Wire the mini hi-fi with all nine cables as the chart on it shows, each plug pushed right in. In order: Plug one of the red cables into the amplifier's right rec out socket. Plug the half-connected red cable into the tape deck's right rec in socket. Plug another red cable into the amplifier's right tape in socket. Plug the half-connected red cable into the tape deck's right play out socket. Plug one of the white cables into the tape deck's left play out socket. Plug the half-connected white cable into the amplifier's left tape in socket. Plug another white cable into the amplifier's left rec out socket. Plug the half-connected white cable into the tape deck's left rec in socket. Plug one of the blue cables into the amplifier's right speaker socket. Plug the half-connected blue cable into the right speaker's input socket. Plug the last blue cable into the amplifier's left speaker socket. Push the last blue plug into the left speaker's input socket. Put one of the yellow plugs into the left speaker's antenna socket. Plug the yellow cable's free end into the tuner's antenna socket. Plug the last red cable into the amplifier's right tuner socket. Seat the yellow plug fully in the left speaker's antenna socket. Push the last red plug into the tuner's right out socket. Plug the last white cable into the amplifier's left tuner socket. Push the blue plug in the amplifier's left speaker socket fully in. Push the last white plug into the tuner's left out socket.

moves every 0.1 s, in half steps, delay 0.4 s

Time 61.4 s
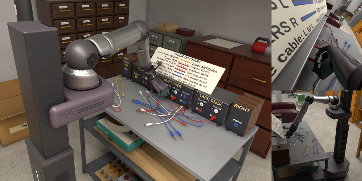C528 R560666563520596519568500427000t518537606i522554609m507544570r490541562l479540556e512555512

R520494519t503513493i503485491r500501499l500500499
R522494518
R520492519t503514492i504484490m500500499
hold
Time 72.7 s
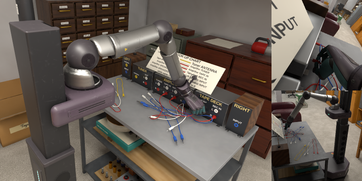C528 R604667518523595520564500423001t517535606i519556608m506545563r490543555l478542551e534549488

Rt503515493i503487492
Rt503516491i502485490
Rt503517490
Ri503484490
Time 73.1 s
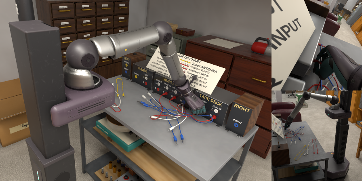C528 R605667518524595520564500423000t517535606i519556608m506545563r490543555l478542551e535550488

hold
hold
R504496504t503520488i504482487
R507496510t503522486i504480485
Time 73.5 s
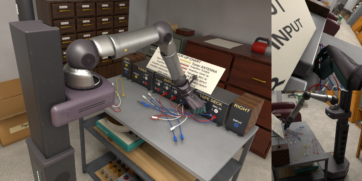C528 R605667519524595520564500423000t517536606i519556608m506545563r490543555l478542551e535550488

R510494515
R513494518
R515494517t505522486
R515496517
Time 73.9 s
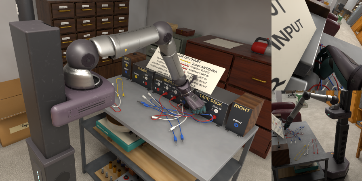C528 R605667519524595520564500423000t517536606i519556608m506545563r490543555l478542551e535550488

hold
hold
hold
hold
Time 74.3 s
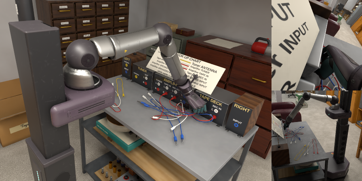C528 R607666520524595520564500423000t515536606i519556608m506545563r490543555l478542551e535552488

R503498503t503512494i502488493
R500498497t501500500i500499500
R498500496t500498500i499502500
Rt500495501i497504499
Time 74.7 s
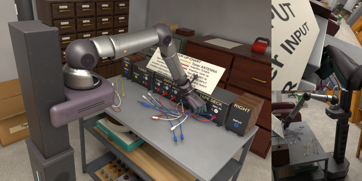C528 R607666521524595520563500423000t515536606i519556608m506545563r490543555l478542551e535552488

R496500496t501494501i498507499m500499503r500499502l500499501
R491500492t502494501m500499506r500496504l501497503
R481496479497492503500t502500500i499503500m500500506r500499505l500498504
R469496468496486504500m500500506r500499503l500500505
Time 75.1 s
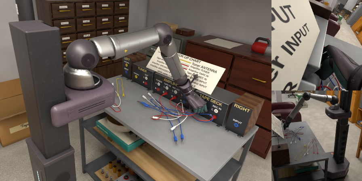C528 R607666521524595520564500423002t514534606i519558609m506545563r490543555l478542551e535552488

R474496470t501502500i500499500m500499505r500501505l501499504e494468497
R481498479m500500502l501499504
Rt501500500m500500502
Rm500500502r500500502l500500502
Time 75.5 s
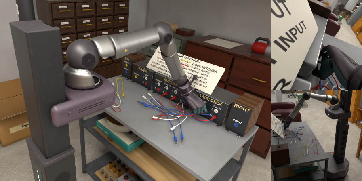C528 R606667519523595520565500424010t516530607i518564608m506545569r490541560l478540554e535551488

hold
Rr500499501
R499498499r500499501
hold
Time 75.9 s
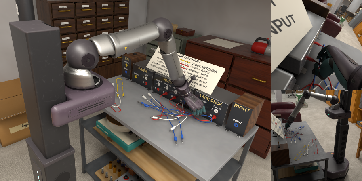C528 R603666516521596520568500427008t517531607i518563608m506544573r490541564l479539559e534546487

hold
R497498500
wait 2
R493490496500498500500i500501500
R487478493
R470460494499492499500
R449444499499484499500
R417440515497468497500
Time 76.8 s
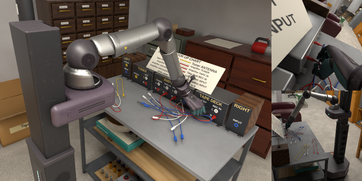C528 R602666516521596520568500427008t518531607i518563608m506544574r490540566l478539560e534546487

R392442530496454496500
R376456551494444495500
R370468562493438493500
R374480573494436492500
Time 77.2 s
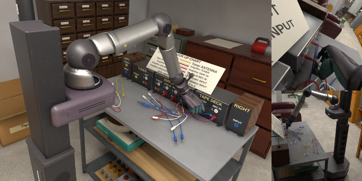C528 R599661516520596520571500430008t518531607i518564608m506544574r490540566l478539560e532540488

R378488583495434490500
R388496593497432492500
R396502602498432490500
R406508612498432490500
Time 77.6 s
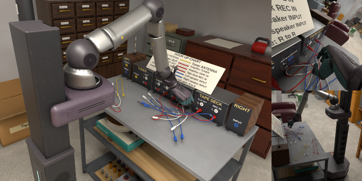C528 R581654523517596522587495452008t518531607i518564608m506544574r490540566l478539560e522527493

R415514617498432490500
R426516617501436490500
R433520610501440490500
R444522595503450491500
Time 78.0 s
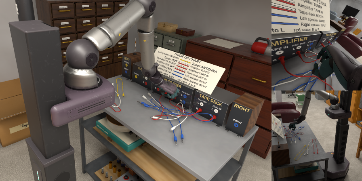C528 R565652535514596525598490482008t518531607i518564608m506544574r490540566l478539560e514524499

R456524576503458494500
R469522553503472497500
R481520532501482499500
R491514513
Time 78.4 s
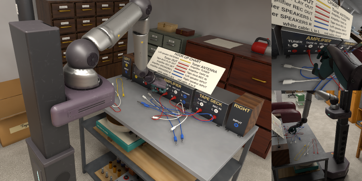C528 R551655554510595528597485518008t518531607i518564608m506544574r490540566l478539560e511528504

hold
hold
hold
hold
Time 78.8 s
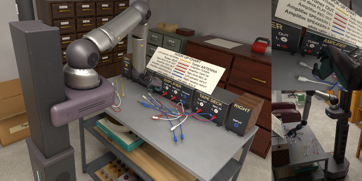C528 R544659566506595531590482538008t518531607i518564608m506544574r490540566l478539560e511533507

hold
hold
R501498496
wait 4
R496506507t500497500i500501500
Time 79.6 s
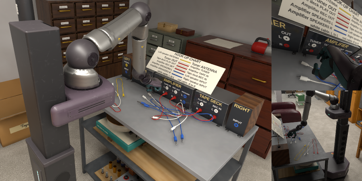C528 R543660567506595531589481541008t518531607i518564608m506544574r490540566l478539560e512535507

R491518519500502500500
R483536536t500498500
R479550546501504499500
R479558540501504499500
R485556527
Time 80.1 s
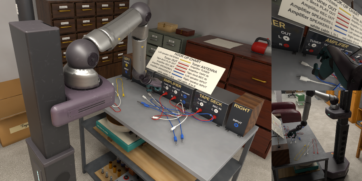C528 R543661568506595531589481541010t518529607i518565608m506544574r490540566l478539560e512535507

R492544514
R496530504
hold
R499506499
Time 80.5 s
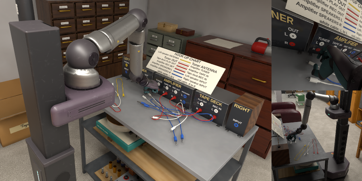C528 R540668574507595531590481539011t518528607i518565608m506544574r490540566l478539560e508542512

hold
hold
R500506497499500504500t500505501i500495500
R501508499497500509500
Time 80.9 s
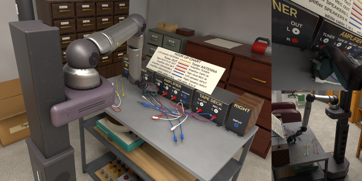C528 R540673576507595531590481539011t518529606i518565608m506544574r490540566l478539560e507548515

R501508499495500511500i501495500
R501508499493500513500t500502500i501494499e510498493
R501506499496500510500i501495500
Rt499501501i500497500
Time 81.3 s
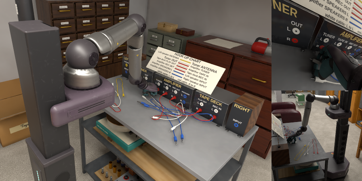C528 R540673576506595531590482539007t518531606i518563608m506544574r490540566l478539560e507548514

Rt500503499i501495497m500500499r500500499l501500499
Rt501509496i502490493m500500497r500500497l501500497
Rt502514493i503485490
Ri502486491m500500497r500500497l501500497
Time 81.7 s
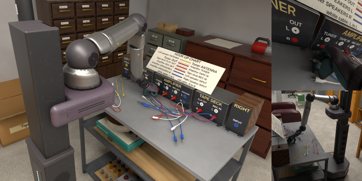C528 R540674576500596528591489539002t518534605i519557608m506544574r490540566l478539560e509548514

R501496496t502515493i503485492m500500497r500500497l501500497
R501490496i502485491m500500497r500500497
R501482496t501515492m500500497r500500497l500500498
R501472493500502500500t501514493i503487492m500500497r500501497l500500498
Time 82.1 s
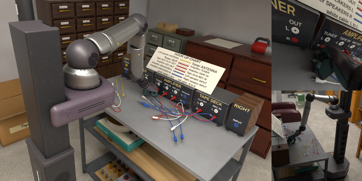C528 R540674576499596528591490539000t518535605i519556607m506544571r490540563l479539557e509548513

R502454477500508500500t500509495i501491495m500500497l500500498
R504440457499514501500t501506497i501493497m500500497r500501498l500501498
R510428422499526501500m500500497r499501498
R516428386500536503500m500501498l500501499
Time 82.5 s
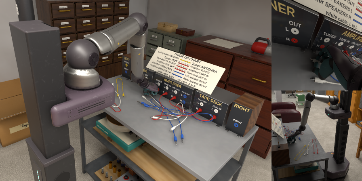C528 R540673576499596528591490539000t518535606i519555608m506544567r490540560l479539554e509547513

R521436358499546504500t501508496i502492495r500501499l500501499
R525446342499552504500t501509495i502491494r500502499
R533456336499556504500t501511494i502489493l500501500
R543464337500560506500t501513493i502488492l500501500
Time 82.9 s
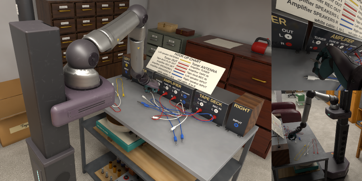C528 R540665571500596528594490533000t518535606i519556608m506544564r490541557l479540552e508538511

R563470345500562506500t501514492i502487491
R580474356500564506500t501516491i503485490
R602476374500566506500
R618480392500566506500t502517491i503484490
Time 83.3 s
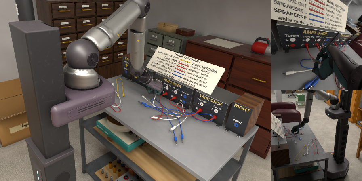C528 R545655545506596527600492503000t518535606i519555608m506545563r490543556l478541551e509525504

R636486411502564507500e545506458
R645492428503562506500t502515492i503485491e558522456
R648504447503556506500t501510494i502489494m500501499
R642512466503550503500t501508496i502492496
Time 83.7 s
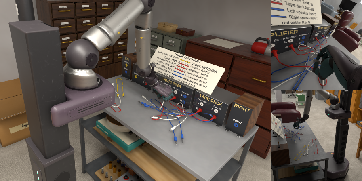C528 R556652525512596524596495473000t518535606i519555608m506545563r490543556l478542551e513519496

R623524486503538503500
R598530504501528501500i500491495
R567528511t501511494i500489493
R540522513500508500500t501513493i501488492
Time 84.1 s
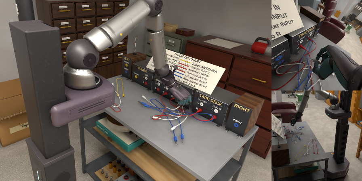C528 R579650512516596521582499442000t518535606i520555608m506545563r490543556l478542551e521521489

R520512508t501514492i498487491
Ri497488492
Rt502508496i500492496
hold
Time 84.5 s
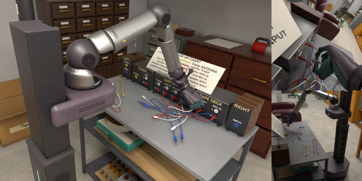C528 R597655512518597518569500428000t518535606i525555608m506546562r490543556l478542551e530532486

hold
hold
hold
R497500500
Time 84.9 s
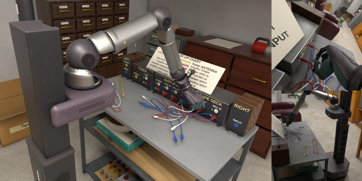C528 R599656513519597518569500427001t518535606i519555608m506546562r490543556l478542551e531535486

hold
hold
hold
hold
R509498505497496503500
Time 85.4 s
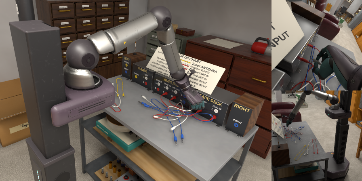C528 R599656513519597518569500428001t519535606i519555609m506546562r490543556l478542551e531535486

R517498514495492506500
R523498519493490507500
R525500520492488509500
R522498518
R520498516
